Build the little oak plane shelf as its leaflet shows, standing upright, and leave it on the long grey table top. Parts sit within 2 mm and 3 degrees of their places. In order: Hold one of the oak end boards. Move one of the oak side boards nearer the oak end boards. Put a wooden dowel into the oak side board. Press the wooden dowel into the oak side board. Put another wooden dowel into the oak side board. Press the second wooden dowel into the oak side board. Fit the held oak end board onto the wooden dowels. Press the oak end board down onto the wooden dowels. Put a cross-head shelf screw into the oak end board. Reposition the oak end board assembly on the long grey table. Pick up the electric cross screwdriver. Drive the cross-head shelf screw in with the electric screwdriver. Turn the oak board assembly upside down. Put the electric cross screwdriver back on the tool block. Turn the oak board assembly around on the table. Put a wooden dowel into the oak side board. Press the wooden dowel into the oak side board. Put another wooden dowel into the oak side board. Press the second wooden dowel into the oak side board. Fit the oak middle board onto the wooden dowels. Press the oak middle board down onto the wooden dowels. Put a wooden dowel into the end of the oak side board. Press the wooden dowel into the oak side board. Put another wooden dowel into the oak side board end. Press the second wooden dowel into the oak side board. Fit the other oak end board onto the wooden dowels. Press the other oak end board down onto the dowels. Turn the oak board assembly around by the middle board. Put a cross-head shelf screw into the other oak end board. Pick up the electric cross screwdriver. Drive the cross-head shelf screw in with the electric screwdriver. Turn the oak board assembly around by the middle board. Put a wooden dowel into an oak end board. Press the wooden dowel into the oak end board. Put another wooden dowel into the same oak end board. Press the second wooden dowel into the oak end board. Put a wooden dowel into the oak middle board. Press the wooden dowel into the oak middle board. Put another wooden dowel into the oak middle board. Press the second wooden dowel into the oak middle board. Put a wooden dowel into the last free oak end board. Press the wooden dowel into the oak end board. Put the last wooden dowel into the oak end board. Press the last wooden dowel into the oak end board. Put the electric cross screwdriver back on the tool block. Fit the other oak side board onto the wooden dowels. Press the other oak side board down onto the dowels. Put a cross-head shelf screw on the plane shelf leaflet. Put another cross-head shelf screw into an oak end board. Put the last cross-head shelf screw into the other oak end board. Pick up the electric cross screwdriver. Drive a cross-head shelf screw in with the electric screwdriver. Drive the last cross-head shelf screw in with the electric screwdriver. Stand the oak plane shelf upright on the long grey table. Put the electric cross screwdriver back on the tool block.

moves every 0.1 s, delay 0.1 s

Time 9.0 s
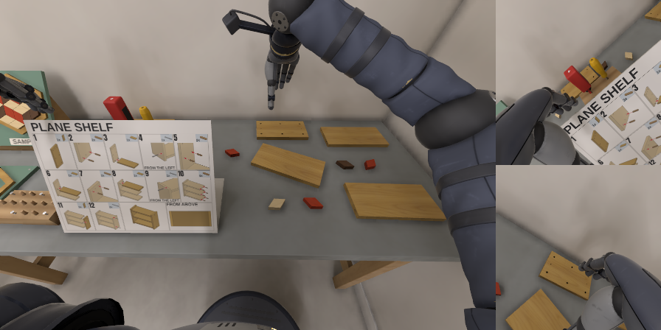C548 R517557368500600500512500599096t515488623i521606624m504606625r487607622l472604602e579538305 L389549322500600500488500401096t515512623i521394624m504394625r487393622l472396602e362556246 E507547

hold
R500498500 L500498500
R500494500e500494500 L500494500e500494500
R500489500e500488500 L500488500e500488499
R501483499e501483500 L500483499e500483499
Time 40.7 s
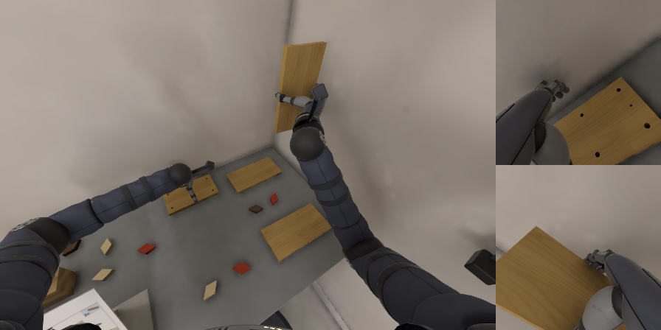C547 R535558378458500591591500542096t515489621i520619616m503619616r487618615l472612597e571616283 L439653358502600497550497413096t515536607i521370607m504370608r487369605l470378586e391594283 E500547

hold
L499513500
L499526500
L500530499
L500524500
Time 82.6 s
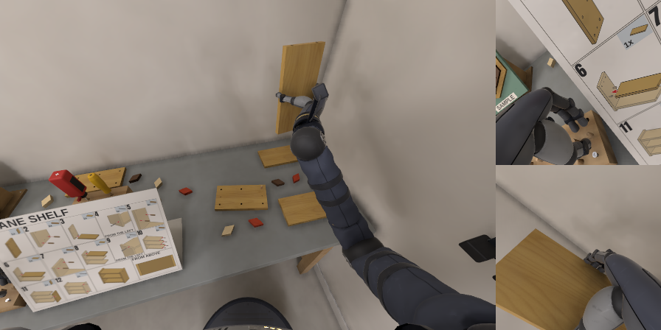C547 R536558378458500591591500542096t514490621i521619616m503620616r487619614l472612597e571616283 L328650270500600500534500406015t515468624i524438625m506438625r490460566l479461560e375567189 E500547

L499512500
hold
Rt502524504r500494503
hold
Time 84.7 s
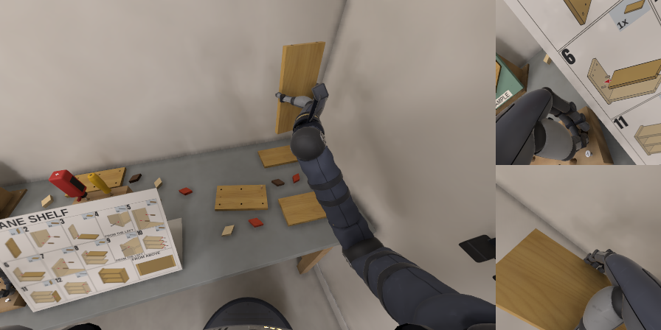C547 R536558378458500591591500542096t514489621i521619616m503619616r487619614l472612597e571616283 L328655271500600500534500406000t515460624i524446625m506447625r490460564l478461558e375569191 E500547

hold
hold
hold
Lr500499499
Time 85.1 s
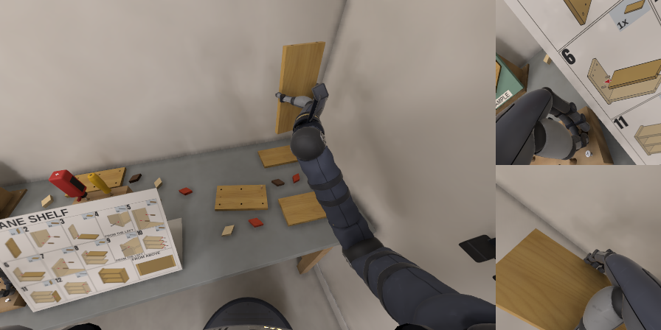C547 R536558378458500591591500542096t514489621i521619616m503619616r487619614l472612597e571616283 L328655271500600500534500406000t515460624i524446625m506447625r490460564l478461558e375569191 E500547

hold
hold
hold
hold
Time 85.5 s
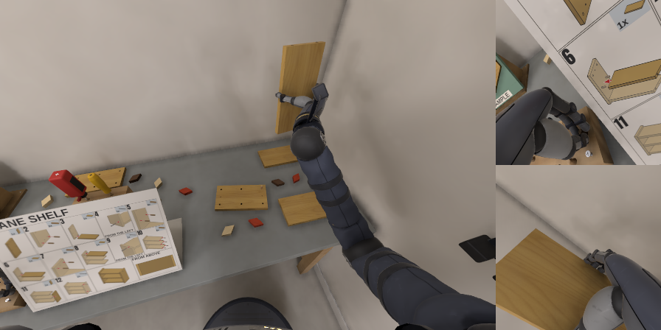C547 R536558378458500591591500542096t514489621i521619616m503619616r487619614l472612597e571616283 L328655271500600500534500406000t515460624i524446625m506447625r490459563l478461558e375569191 E500547

hold
hold
Rt503524504m501495502r500493503
hold
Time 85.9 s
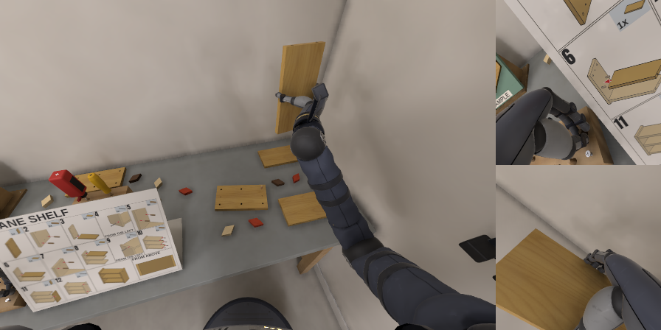C547 R536558378458500591591500542096t514489621i521619616m503619616r487619614l472612597e571616283 L328655271500600500534500406000t515460624i524446625m506447625r490459563l478461558e375569191 E500547

hold
hold
hold
hold
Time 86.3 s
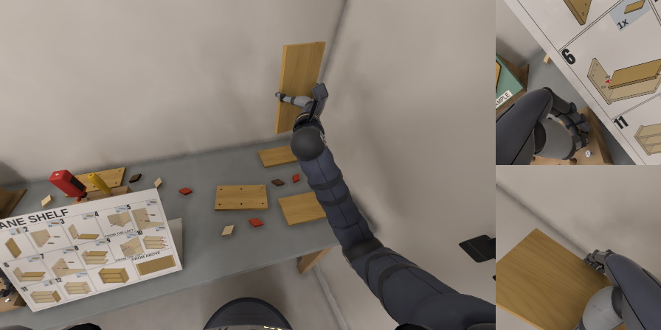C547 R536558378458500591591500542096t515489621i521619616m503619616r486618615l472612597e571616283 L328655271500600500534500406000t515460624i524446625m506447625r490459563l478461558e375569191 E500547

L500496500
L500492500
L501490499
Rt501525503r501494502 L501489499
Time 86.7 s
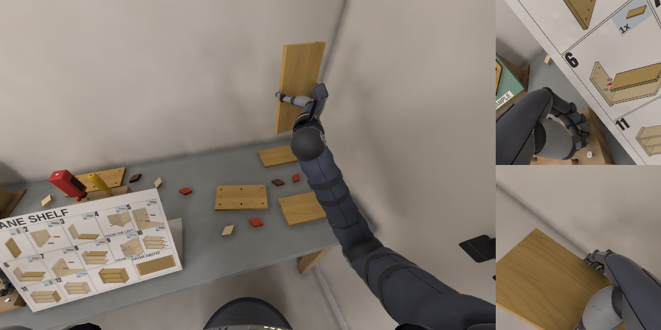C547 R536558378458500591591500542096t515489621i521619616m503619616r486618615l472612597e571616283 L328653271500600500534500406000t515460624i524446625m506447625r490459563l478461558e375569190 E500547

L500485500
L500479502
L500468506e501488495
L500458511e499486498
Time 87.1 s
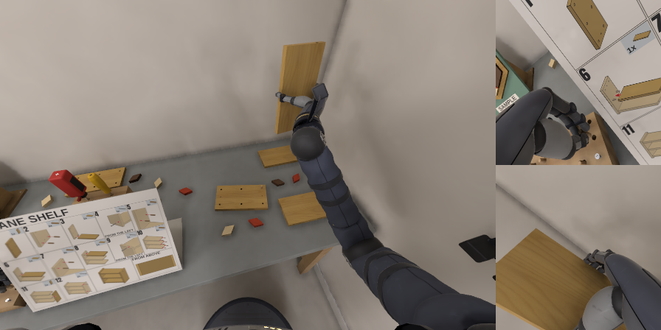C547 R536558378458500591591500542096t515489621i521619616m503619616r487618614l472612597e571616283 L328646271500600500534500406000t515460624i524446625m506447625r490459563l478461558e375565189 E500547

L500451513e498485500
L501449514
L501449514
L500449514
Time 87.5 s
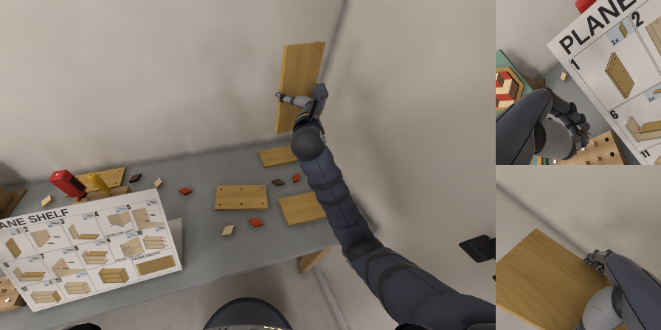C547 R535558378458500591591500542096t515489621i521619616m503619616r487618614l472612597e571616283 L328626276500600500534500406000t515460624i524446625m506447625r490459563l478461558e375558188 E500547

L500449514
Rt500524504i500488505r502494503 L501449515e495492507
L506450516e493494509
L512453518
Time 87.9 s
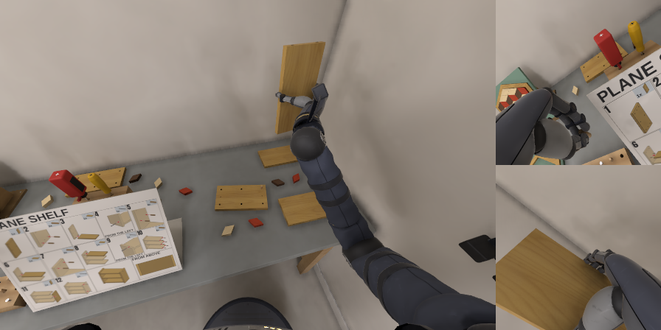C547 R536558378458500591591500542096t515489621i521619616m503619616r487618614l472612597e571616283 L328603283500600500534500406000t515460624i524446625m506447625r490459563l478461558e373553190 E500547

L525463520
Rt502525503r501493503 L537474521
L544485521
L548494520e496498508
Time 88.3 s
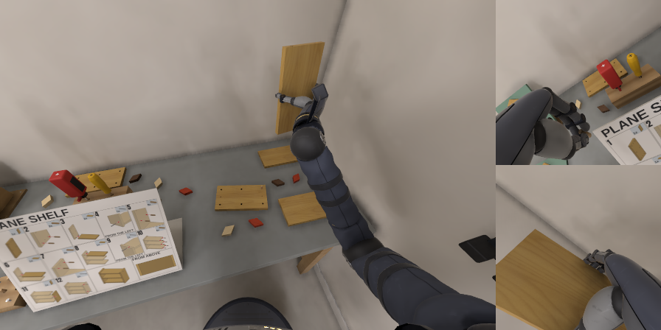C547 R536558378458500591591500542096t513489621i521619616m504619616r487619615l472612597e571616283 L338586292499600500534500406000t515460624i524446625m506447625r490459563l478461558e371549194 E500547

L550499519
L550500519
Rt503524504m500495501r500492503 L550500520
L550500520
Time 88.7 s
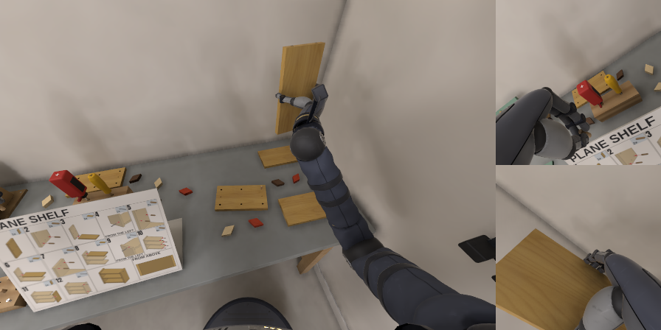C547 R536559378458500591591500542096t514489621i521619616m504619616r487619615l472612597e571617283 L360585301499600500534500406000t515460624i524446625m506447625r490459563l478461558e369548198 E500547

L550500519e489503530
L549500519
L549500520500500499500
L550500520
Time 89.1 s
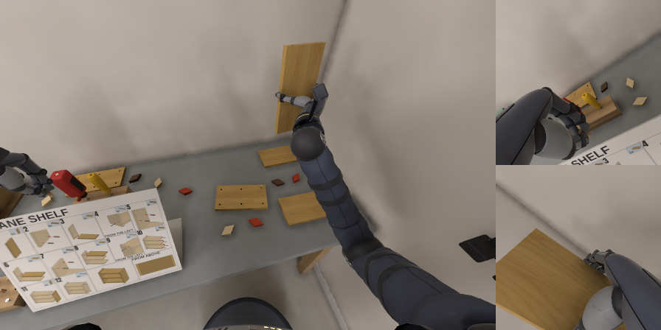C547 R536558378458500591591500542096t515489621i520619616m503619616r487618615l472612597e571616283 L382584310499600500534500406000t515460624i524446625m506447625r490459563l478461558e364548211 E500547

Rt501525503r501494503 L550500519
L550500519
L550500519
L550500519
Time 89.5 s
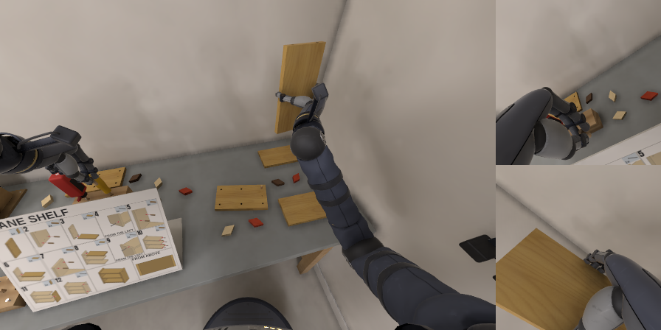C547 R536558378458500591591500542096t515489621i520619616m503619616r487618615l472612597e571616283 L404585319500600500534500406000t515460624i524446625m506447625r490459563l478461558e361550234 E500547

Rt500525504i501488505r501492503 L550500520e513507568
L550501519e520504567
L549505518
L549510516
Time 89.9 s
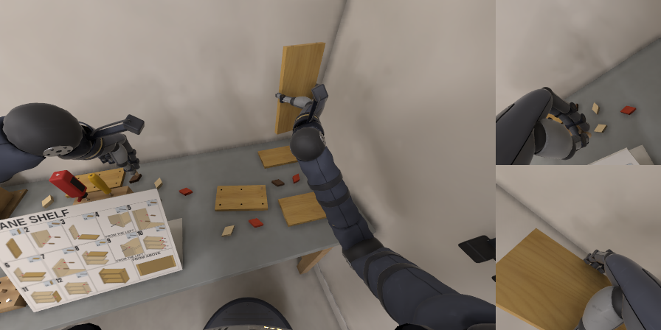C547 R536559378458500591591500542096t514489621i521619616m503619616r487618615l472612597e571616283 L427585327500600500534500406000t515460624i524446625m506447625r490459563l478461558e366554263 E500547

L548516514
L546523511
L543529509
Rt503526503r501493503 L541532507e534516532
